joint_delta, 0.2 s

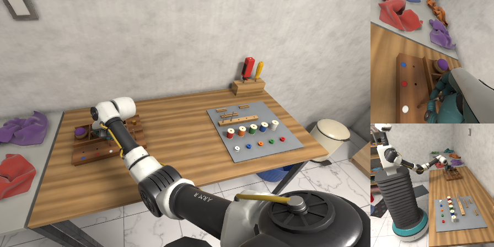R joints 45 -8 64 14 -72 -35, 663 -92 873, 8 0 -100, 78 62 6, 0, tips 18 37 106, 19 53 108, 6 44 68, -10 42 60, -22 41 54. Torso joints 348. Base. Head -37 43. Camera 77 -52 1453, 56 -44 -70, -60 -80 2

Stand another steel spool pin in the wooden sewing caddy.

R500498492491507499500t500503499i501496498m500500500r500500500l500500500 B500500500 E501500
